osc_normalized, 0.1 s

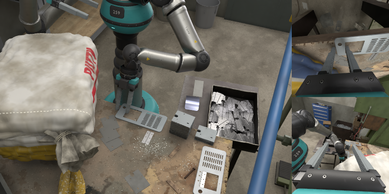R 279 1 369, -11 94 -31, 99 14 7, 80. L 361 147 15, 41 -1 -91, 1 100 -1, 33. Camera 1036 506 859, -65 -25 -71, -38 93 2

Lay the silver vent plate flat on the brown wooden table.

[0.000, 0.000, 0.000, 0.000, 0.000, 0.000, -1.00, -0.002, -0.002, 0.000, 0.000, 0.000, 0.000, 1.00]
